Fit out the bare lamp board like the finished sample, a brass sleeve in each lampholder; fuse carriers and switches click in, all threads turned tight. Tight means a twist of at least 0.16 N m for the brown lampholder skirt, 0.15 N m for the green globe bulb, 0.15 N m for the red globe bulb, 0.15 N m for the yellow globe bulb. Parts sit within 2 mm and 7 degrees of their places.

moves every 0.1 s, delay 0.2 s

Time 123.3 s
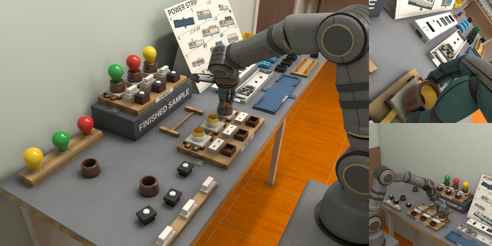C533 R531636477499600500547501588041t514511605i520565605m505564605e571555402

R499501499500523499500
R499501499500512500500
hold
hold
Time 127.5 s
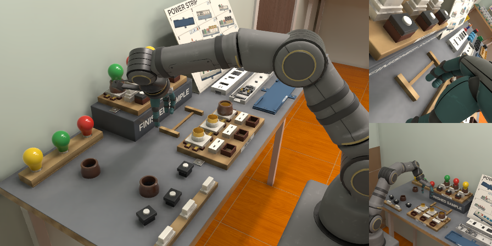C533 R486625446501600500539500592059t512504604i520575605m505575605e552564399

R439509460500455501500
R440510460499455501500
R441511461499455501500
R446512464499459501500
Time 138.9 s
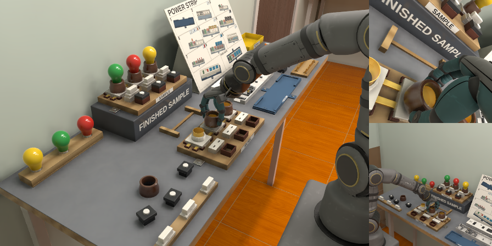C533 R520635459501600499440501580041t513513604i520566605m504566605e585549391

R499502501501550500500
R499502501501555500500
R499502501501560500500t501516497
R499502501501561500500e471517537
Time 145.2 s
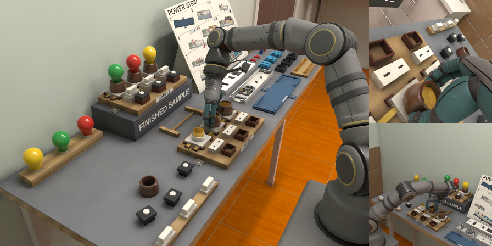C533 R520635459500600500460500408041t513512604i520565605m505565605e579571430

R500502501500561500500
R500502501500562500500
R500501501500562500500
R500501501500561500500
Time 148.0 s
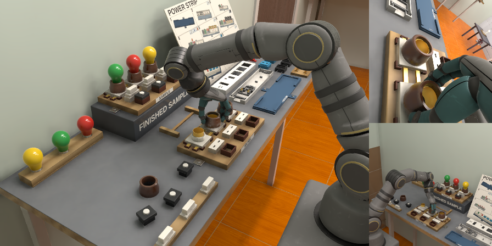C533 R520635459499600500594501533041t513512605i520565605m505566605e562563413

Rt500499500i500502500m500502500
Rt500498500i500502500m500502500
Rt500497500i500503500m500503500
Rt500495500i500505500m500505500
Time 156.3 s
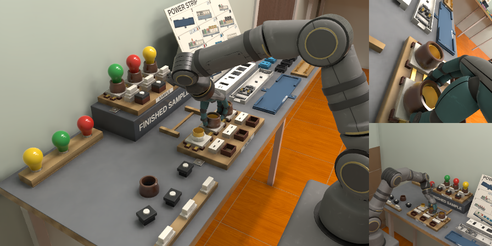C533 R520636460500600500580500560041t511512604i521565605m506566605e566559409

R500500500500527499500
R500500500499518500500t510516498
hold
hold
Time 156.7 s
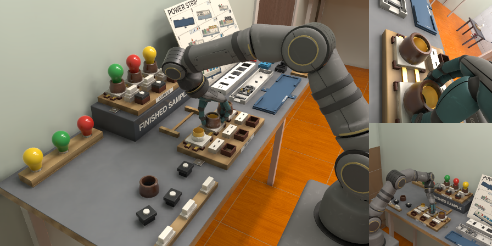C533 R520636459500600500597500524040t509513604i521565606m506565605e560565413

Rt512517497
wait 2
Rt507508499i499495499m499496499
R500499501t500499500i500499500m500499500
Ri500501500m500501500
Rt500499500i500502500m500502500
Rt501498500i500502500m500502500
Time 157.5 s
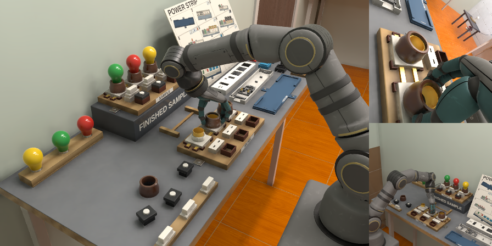C533 R520636459500600500598500520041t508512604i522565605m505566605e560566414

R500498500t501497500i500503500m500503500
R500493500t503494500i499506500m500506500
R500486500t503496501m500505500
R500478500t503497501m500503500
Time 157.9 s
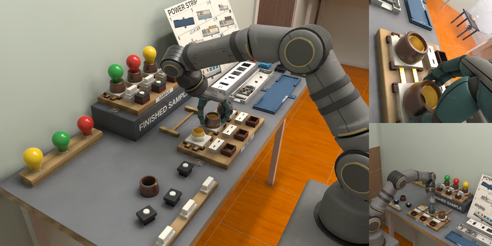C533 R520635459500600500598500519048t508509604i522569606m506569605e560566414

R498472499500498500500t502499500i499502500m500502500
R492473491500492500500t502498500i499502500m500502500e505493493
R484477481500483500500
R474485468500472500500
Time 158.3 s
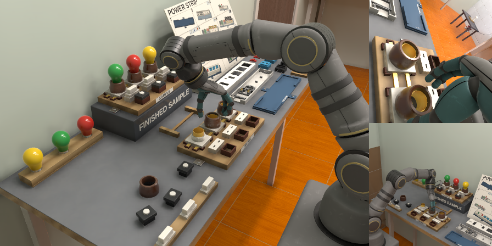C533 R520629459500600500598500520056t512505604i520573606m506574605e560565413

R465491457500463500500
R460496450500458500500
R457500447500455500500
R457502447500454500500
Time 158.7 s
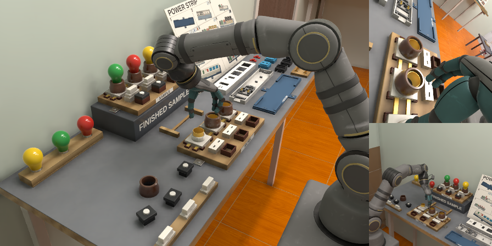C533 R511624449500600500588500548059t513503604i520575606m506575605e561561408

R456504447500454500500
R457506446500454500500
R456507446500454501500e497498489
R457509446500454501500
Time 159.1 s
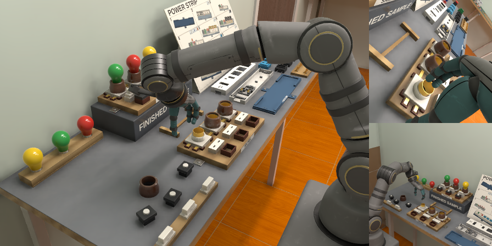C533 R498625432500600500553500585059t513503604i520575606m506575605e561559401

R457510447500454501500
R457512447499455500500
R458513449499456500500
R462514454499460500500
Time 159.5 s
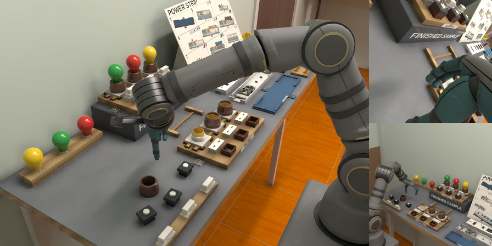C533 R484628415500600500505500600059t513503604i520575606m506575605e560558397

R468513461500466501500
R477512472500475501500
R485510482500484501500
R492507491499491501500
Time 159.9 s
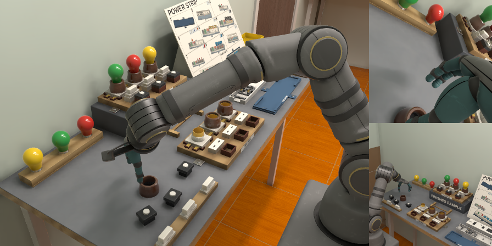C533 R472632400501600500463500593059t513503604i520575606m506575605e556560395

hold
hold
hold
hold
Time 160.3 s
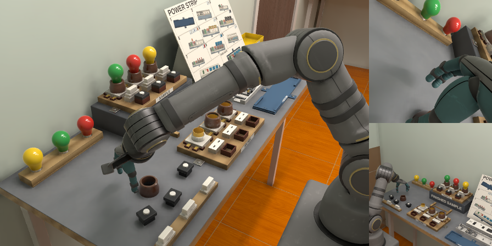C533 R469634396500600500453500588059t513503604i520575606m506575605e555561395

hold
hold
R500499502
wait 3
B499499500
B494493500
B487483500
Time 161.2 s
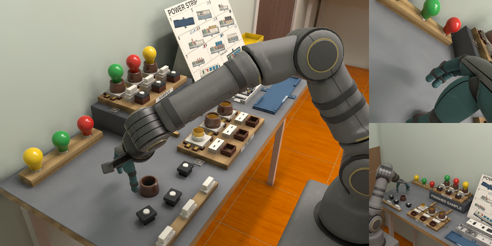C533 R469634397500600500453500588059t513503604i520575606m506575605e555561395

B481476500
B483478499
B490488499
hold
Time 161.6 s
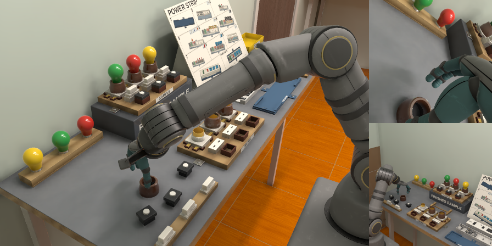C533 R478634400500600500453500588059t513503604i520575606m506575605e562561398

hold
hold
hold
R501504500
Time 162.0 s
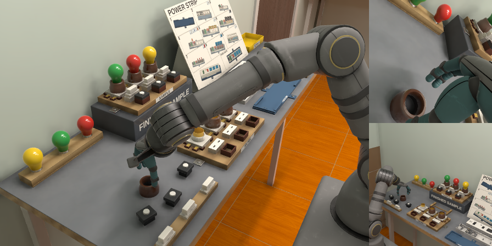C533 R479634401500600500453500588059t513503604i520575606m506575605e566561399

R501509500
R501514500
R500517500
R500517500
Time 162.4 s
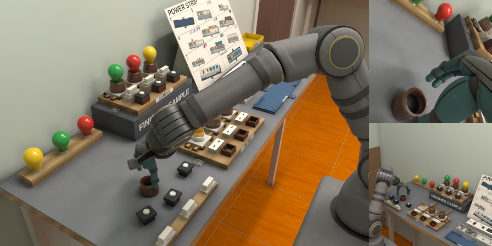C533 R480636401500600500453500588059t513503604i520575606m506575605e565561399

R500516500t500503500i500498500m500497500
R501512501t500505500i500496500m500495500
R501509501t500505500m500495500
Rt500505500i500496500m500495500
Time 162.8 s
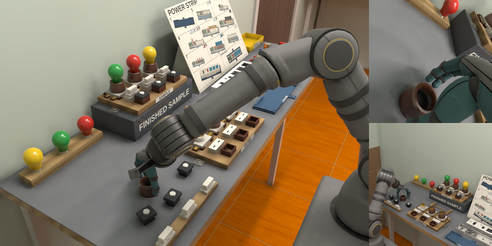C533 R480641400500600500453500588058t513504604i520574606m506574605e564562399

Rt500504500i500496500m500495500
Rt500504500i500496500m500495500
Rt500504500i500495500m500495500
Rt500499500i500495500m500501500
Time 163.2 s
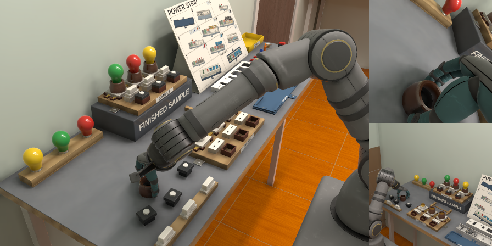C533 R480643400500600500453500588045t513510605i520568606m505567605e563563400

Rt500500499i500499500m500499500
Rt500507499i500498499m500497499
Rt501515498i500495499m500493498
Rt501518498i499493499m500492498
Ri499492499
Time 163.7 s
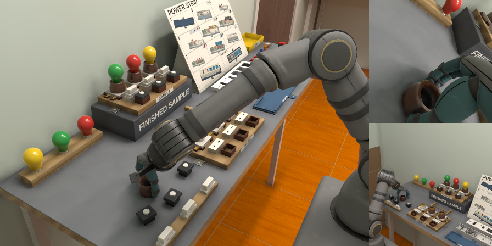C533 R480643400500600500453500588043t513510604i520566605m505566605e563563400

R501496501t501517498i499491499m500491499
R503491501m500491498
R512483503500498500500
R525476507500496500500
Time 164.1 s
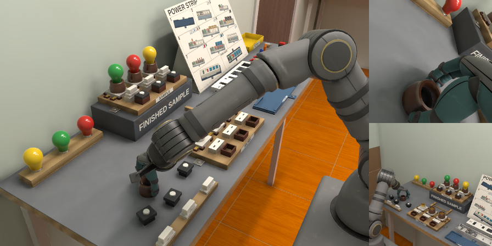C533 R480643400500600500453500588041t513512604i520566605m506565605e563563400

R539472513500489500500
R548473519500480500500
R549478523500471499500
R544484525500465499500
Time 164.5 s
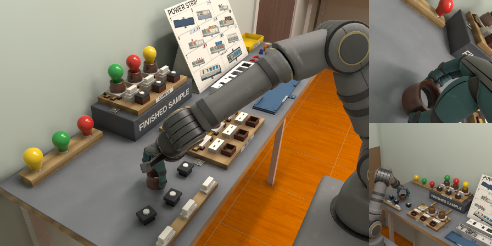C533 R486637402500600500449500586041t513512605i520565605m506565605e571557398

R535489524500462499500
R525491523500463500500
R518492523501465501500
R514492522501466501500
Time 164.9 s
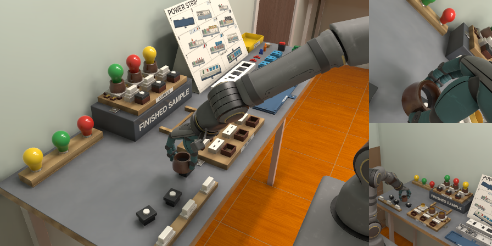C533 R501631409501600499423502563041t513512605i520565605m506565605e592549389

R512493521500465501500
R510494521500463501500
R508495521500460501500
R507495522500457501500
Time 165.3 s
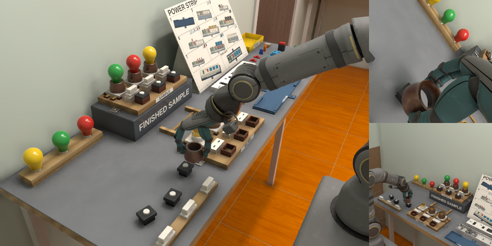C533 R506629415501600500406501534041t513512605i520565605m506565605e598549386

R506496522500455501500
R506496523500454501500
R505497523500453501500
R504497523500453501500
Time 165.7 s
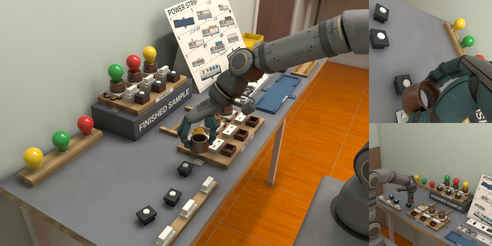C533 R509627422501600500401501485041t513512605i520565605m506565605e595549391

R503498523499454500500
R502499523500454500500
R501499522500455500500
R500500522500455500500
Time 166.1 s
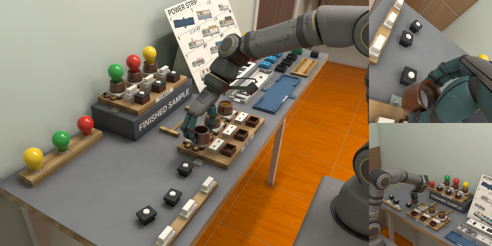C533 R510626429500600500421500438041t513512605i520565605m506565605e586552402

R500500521500455500500
R499500521500456499500t502517497
R499501518500461499500
R499502515500467499500
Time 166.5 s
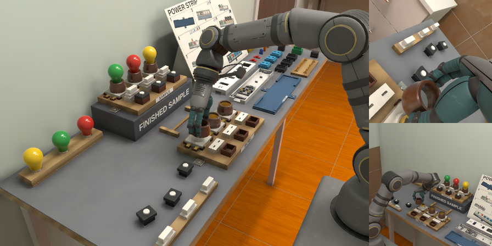C533 R510626435500600500455500411041t513512605i520565605m506565605e577560414

R499504511500477500500
R499505507500485500500
hold
hold
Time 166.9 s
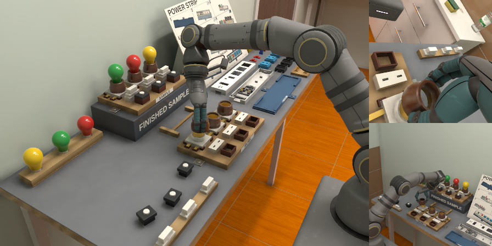C533 R510626441500600500496500400041t513512605i520565605m506565605e569569421

hold
hold
hold
hold
hold
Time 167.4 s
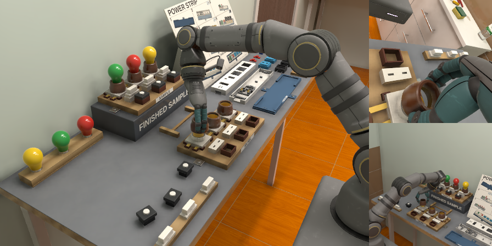C533 R510628442500600500506500400041t513512605i520565605m506565605e567571422

R501500499
hold
hold
R500499500
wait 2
R499500501500500501500
R498500501501500501500
R498502501
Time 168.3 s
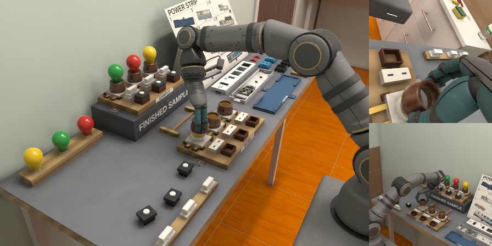C533 R510628442500600500506500400041t513512605i520565605m506565605e567571422

R498505501
R499508501
R500510501
R501509500
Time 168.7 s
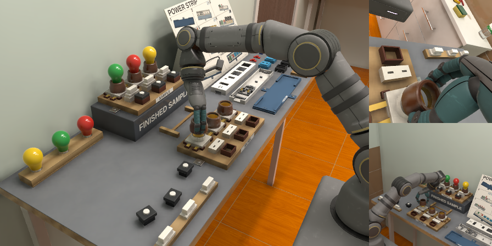C533 R509629442499600501506501400041t513512605i520565605m506565605e567571422

R501508500
R500507500
R500507501499500500500
R500506501
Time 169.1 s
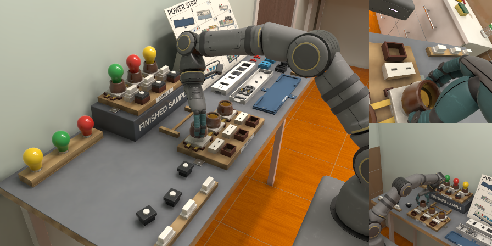C533 R509632442499600501506501400041t513512605i520565605m506565605e567571422

R500505501
R500503500
hold
hold
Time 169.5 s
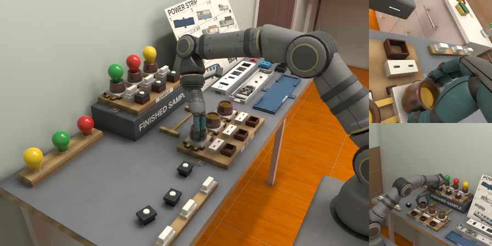C533 R509634442499600500506500400041t513512605i520565605m506565605e567572423

hold
R500501500499519500500
R500502501499538500500
R500501501499554500500
R501501502500560500500
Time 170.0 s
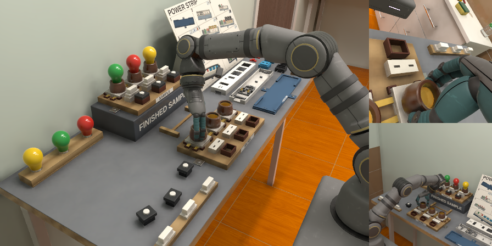C533 R509634442499600500503500400041t513512604i520565605m506564605e567572423

R501501502500562500500
R501501502499562500500
R501501502499562500500
R501501501499561500500
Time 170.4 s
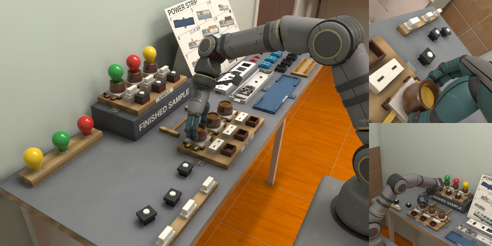C533 R509634442500600501445500417041t513512604i520565605m506564605e577562417

R501501501500560500500
R501501501500558500500
R501501501500553500500
R501501501500547500500
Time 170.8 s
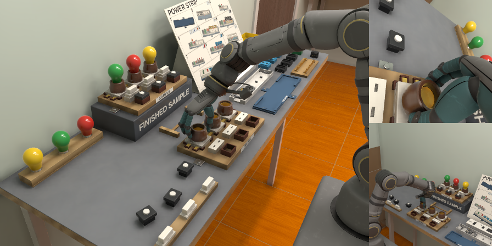C533 R509634443500600500405500470040t513512604i520565605m506564605e585554406

R501502501500541500500
R501502500500538500500
R501502500501536500500
R500501500501536500500
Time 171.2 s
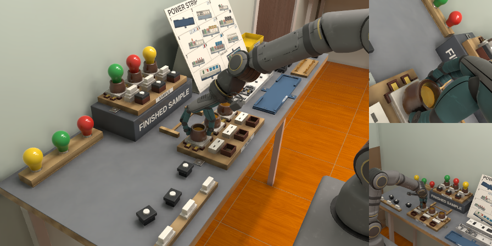C533 R510634443501600499403501525040t513512604i520566605m506565605e590550397

R500501500500535500500
R500502500500536500500
R500502500501539500500
R500501501501544499500
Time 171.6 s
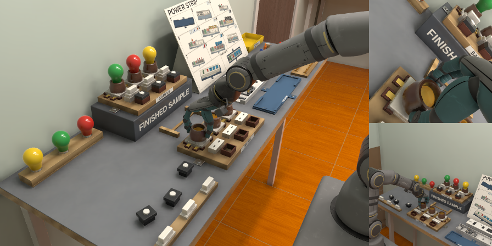C533 R510634443500600499421501561040t513513604i520566605m506565605e591550394

R500501501502551499500
R500501501501556499500
R500501501502560499500
R500501500501561499500
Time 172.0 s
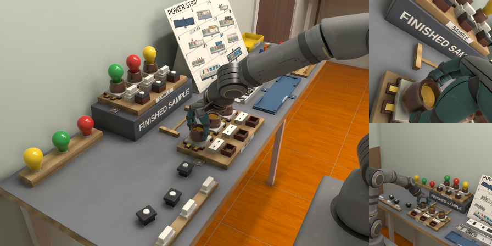C533 R510634443500600498456501590040t512513604i520566605m506565605e587550392

R500501500501562499500
R500501500501562499500
R500501500500562499500
R500501500500561499500
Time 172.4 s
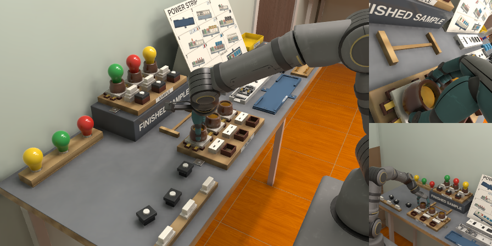C533 R510634443499600499520501598040t513512604i520565605m506565605e575555393

R500501500500555499500
R500502500500546498500t502513498i499494499m499494499
R500501500500533499500t501505500i500498500m500498500
R500501500499522499500t500499500i500501500m500501500
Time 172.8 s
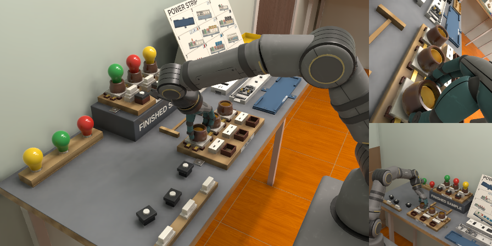C533 R510635442499600500577501564041t512512604i520565605m506565605e561563395

Rt500499500i500502500
Rt500499500i500502500m500502500
Rt501498500i500503500m500503500
Rt501495500i500506500m500506500
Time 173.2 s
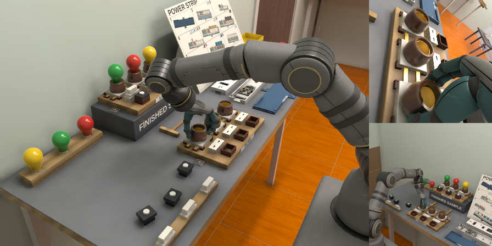C533 R510635442499600500592501538044t512510604i520567605m506566605e556569398

Rm500506500
Rt500497500
Rt500499500
R500500501500494500500
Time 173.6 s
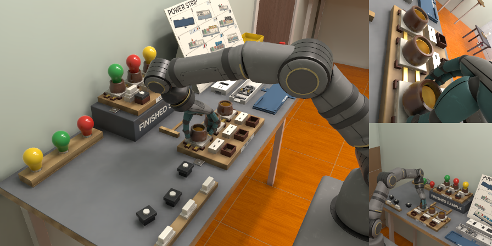C533 R510635442500600500593500537053t513506604i520572605m506571605e556569398

R500499501500485500500
R500499501500468500500
R500498501500450500500
R499498501500436500500
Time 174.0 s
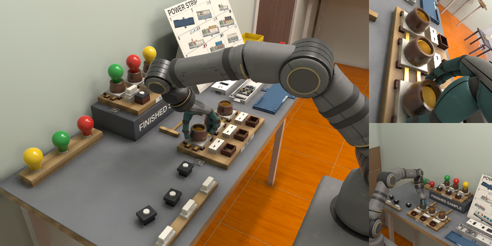C533 R510635442500600500592500540055t513505604i520573605m506573605e556568398

R499498500501429500500
R499498500501427500500
R500499500500426500500
R500499500500426500500
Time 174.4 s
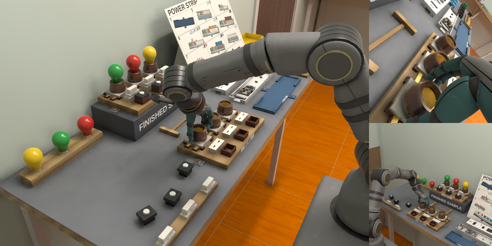C533 R510635443500600499551501586055t513505604i520573605m506573605e567559393

R500499500500427501500
R500499499500436501500
R500499500500447501500
R500499501500457501500
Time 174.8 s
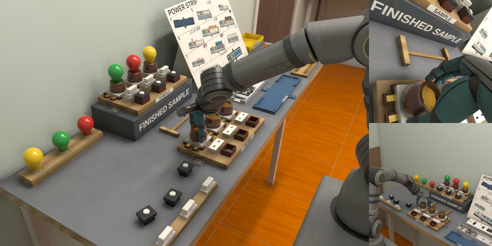C533 R509635443501600499471501596055t513505604i520573605m506573605e584551392

R500499502500462501500
R500498502500464501500
R501499502501464501500
R500499502501464501500
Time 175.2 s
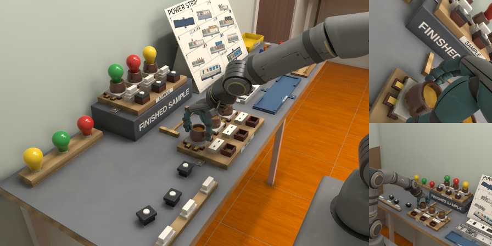C533 R509635442501600499426501567055t513505604i520573605m506573605e590550393

R499499501500463501500
R498499501500456501500
R498499500500445501500
R499499501500435501500
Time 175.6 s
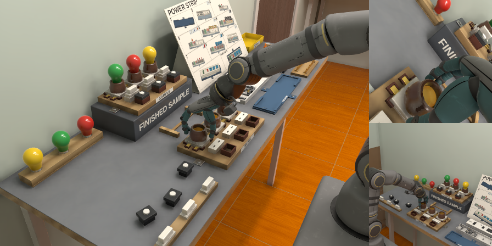C533 R510635442501600500406501534055t513505604i520573605m506573605e590550396

R499499501499428502500
R500499501499426501500
R501500500499425501500
R502501500500426500500
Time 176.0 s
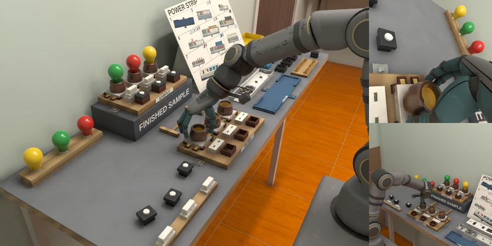C533 R509634442501600501405501470055t513505604i520573605m506573605e585553405

R502501501500426500500t500502500i500499500
R502501501500434499500t500506500i500495500m500495500
R501501502500447499500
R501501501500465499500t500505500i500495500m500495500
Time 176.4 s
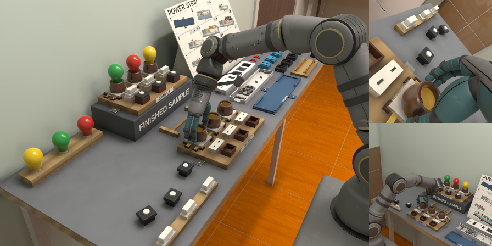C533 R509634442499600500457500410055t513505604i520573605m506573605e574564418

R501501501500481499500t500505500i500495500m500495500
R500500500i500495500m500495500e492505499
R500500500t500501500i500499500m499500500
Rt500508500i499497500m500498500
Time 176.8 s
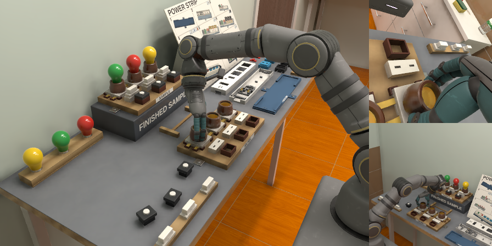C533 R510634442500600500504500400044t513511604i520567605m506568605e567572423

Rt500514498i499494499m500495499
Rt500517497i499492499m500493498
Rm500493498
Rt501517497i499491499m500491498
